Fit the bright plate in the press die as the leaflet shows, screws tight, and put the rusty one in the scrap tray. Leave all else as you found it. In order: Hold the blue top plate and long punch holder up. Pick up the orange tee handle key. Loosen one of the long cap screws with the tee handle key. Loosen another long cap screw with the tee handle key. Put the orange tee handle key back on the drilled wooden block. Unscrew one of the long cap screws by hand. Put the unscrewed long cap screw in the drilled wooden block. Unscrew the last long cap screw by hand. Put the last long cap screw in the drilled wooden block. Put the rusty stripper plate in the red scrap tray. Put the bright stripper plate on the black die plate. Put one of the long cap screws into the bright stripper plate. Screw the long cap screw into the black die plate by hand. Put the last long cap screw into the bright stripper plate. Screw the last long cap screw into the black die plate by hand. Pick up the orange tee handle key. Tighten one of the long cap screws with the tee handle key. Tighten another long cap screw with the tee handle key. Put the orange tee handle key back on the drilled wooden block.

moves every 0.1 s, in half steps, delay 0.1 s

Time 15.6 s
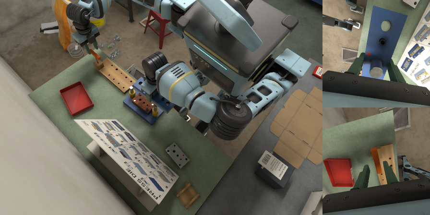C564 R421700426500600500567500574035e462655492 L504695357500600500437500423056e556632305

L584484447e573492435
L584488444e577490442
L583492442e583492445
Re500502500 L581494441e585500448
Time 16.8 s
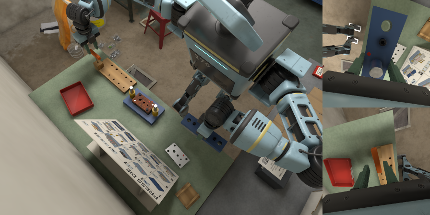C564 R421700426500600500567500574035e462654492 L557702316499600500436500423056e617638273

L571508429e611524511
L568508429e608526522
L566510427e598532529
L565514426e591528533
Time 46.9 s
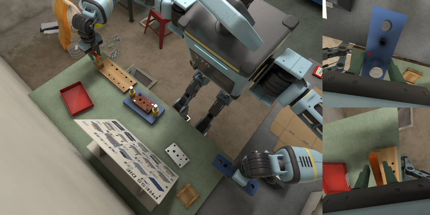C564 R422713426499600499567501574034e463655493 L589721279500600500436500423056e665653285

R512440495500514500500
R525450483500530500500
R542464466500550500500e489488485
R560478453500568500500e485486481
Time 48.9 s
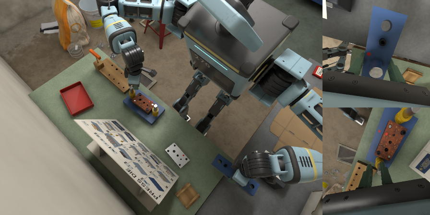C564 R482711377499600501480501402020e448652445 L589721279500600500436500423056e665654285

R504530499499536499500
R498514504499516501500
hold
hold
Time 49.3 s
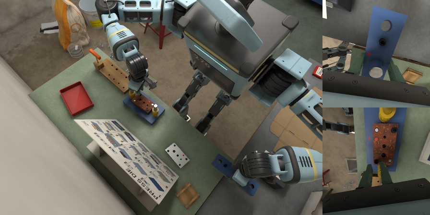C564 R484716376500600500457500410020e448654444 L589721279500600500436500423056e665654285

R500502503500506500500
R500506503500512500500
R500512503499522499500
R500516503499530499500
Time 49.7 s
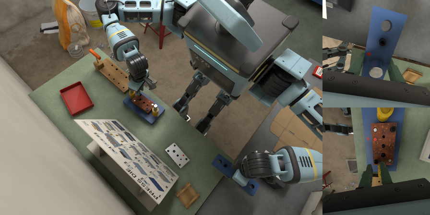C564 R484717376499600500451500413020e448655444 L589721279500600500436500423056e665654285

R500518503500530500500
R500520503500524500500
R500522503500512500500
R498520504500504500500
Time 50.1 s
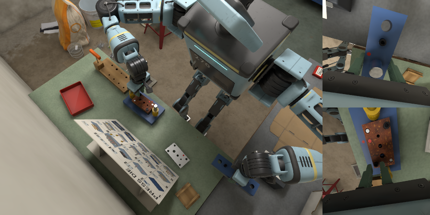C564 R484721376500600500436500424020e448657444 L589721279500600500436500423056e665654285

R500512503e500500500
Re500494500
hold
hold
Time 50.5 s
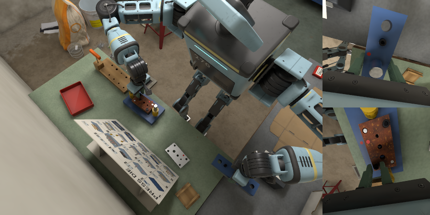C564 R484724376500600500434500425020e448658444 L589721279500600500436500423056e665653285

hold
R500498503500450500488
R500498503500402500500
R500500503499386499500e500490497
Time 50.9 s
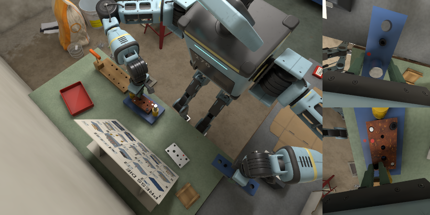C564 R484724376500600501456501410012e448658444 L589721279500600500436500423056e665653285

R500500503499386499500
R500500503499386499500
R499500501499384499500
R499500501500382500500e499490499
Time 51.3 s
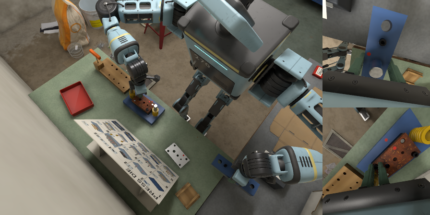C564 R484724376500600500540500409012e448657444 L589721279500600500436500423056e665654285

R499500501499384501500
R499500501499386499500
R499500501499384499500e500492500
R499500501499382499500
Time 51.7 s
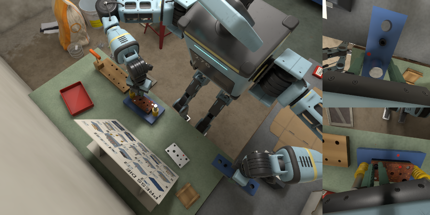C564 R484724376500600500599500485012e448655444 L589721279500600500436500423056e665654285

R500500500499384499500
R501500501499384499500e500494500
R501500501499384499500
R501500501499384499500e502494496
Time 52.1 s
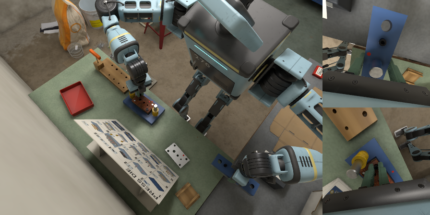C564 R484724376500600500575500566012e448654443 L589721279500600500436500423056e665653285

R501500501499384499500
R501500501499382499500e500492497
R501500501499382499500
R501500501499384499500
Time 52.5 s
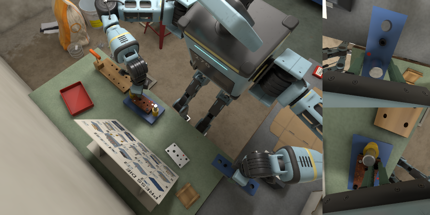C564 R484724376500600500495500600012e448652443 L589721279500600500436500423056e665654285

R501500501499384499500e501496499
R501500501499384499500
R501500501500384500500e500492497
R501500501500386500500
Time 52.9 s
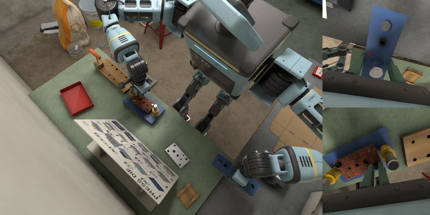C564 R484724376500600500420500560012e448651443 L589721279500600500436500423056e665653285

R500500503500384497500
R500500503500384497500e502492496
R500500503500394500500
R500500503499434501500
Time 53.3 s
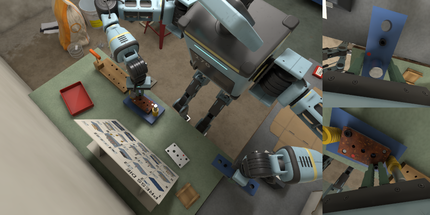C564 R484724376500600501401500488012e448650443 L589721279500600500436500423056e665653285

R500500503500474500500
hold
hold
R500500503499548501510
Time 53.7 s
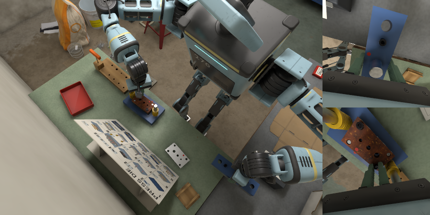C564 R484724376500600501405500468012e448650442 L589721279500600500436500423056e665653285

R500500503499596501508e500502500
R500500503500612500500
R500500503500612500500
R500500503500612500500e500502503
